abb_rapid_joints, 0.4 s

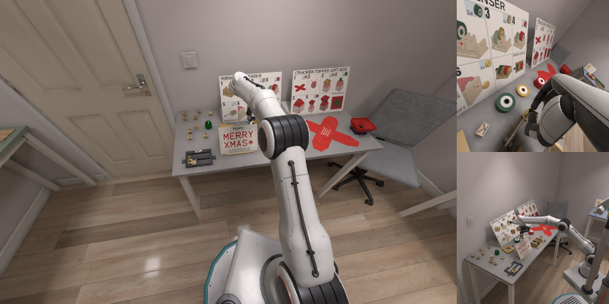R joints -30 48 57 -63 83 66, 771 267 124, 1 0 -100, 68 -73 1, 0, tips 24 50 155, 26 79 157, 9 63 90, -14 60 80, -31 59 72. Torso joints 460. Base. Camera 15 183 721, 60 21 -77, 33 -95 0
MoveAbsJ [-30.1,48.3,57.1,-62.8,82.9,65.8], vmax, fine, tool0;
g_MoveTo 0.0;
Set_thumb [23.8,50.1,154.9];
Set_index [25.9,79.3,156.9];
Set_middle [9.1,63.2,89.9];
Set_ring [-14.0,59.7,80.3];
Set_little [-30.9,58.9,72.4];
Set_torso [460.0];
Set_base [0.0,0.0,0.0];

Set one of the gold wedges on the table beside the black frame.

MoveAbsJ [-37.4,46.5,58.5,-61.3,80.3,64.1], vmax, fine, tool0;
g_MoveTo 0.6;
Set_thumb [25.0,58.5,151.1];
Set_index [27.1,71.9,153.1];
Set_middle [9.0,63.7,89.4];
Set_ring [-14.6,60.7,79.9];
Set_little [-30.4,58.9,72.2];
